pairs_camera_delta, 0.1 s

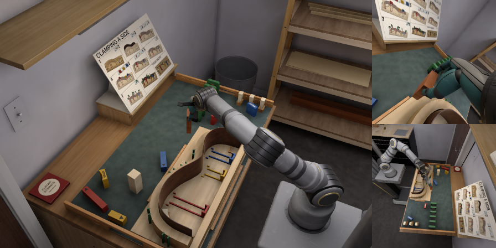R 16 -39 1344, -25 68 69, 5 -70 71, 26, tips 13 13 105, 13 65 105, 5 38 53. Base. Camera 1105, 1 -72 -69

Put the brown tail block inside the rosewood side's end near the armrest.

position x=-2 y=+38 z=-62 rotation rx=-0.4 ry=-7.8 rz=-8.1 grip=-15 thumb thumb_x=+3 thumb_y=+30 thumb_z=-8 index index_x=+3 index_y=-28 index_z=-8 middle middle_x=+0 middle_y=+0 middle_z=+0 | base forward=+0 left=+0 turn_left=+0.0
